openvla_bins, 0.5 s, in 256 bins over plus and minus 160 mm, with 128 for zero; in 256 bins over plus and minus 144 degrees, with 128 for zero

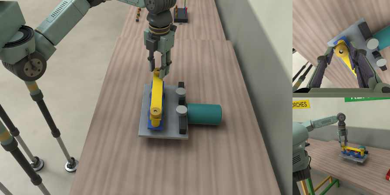R 41 -99 828, 1 71 71, 78 44 -45, 39. Base. Camera 670, -1 -71 -71

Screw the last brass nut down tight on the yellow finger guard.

128 128 128 128 107 107 47 128 128 128
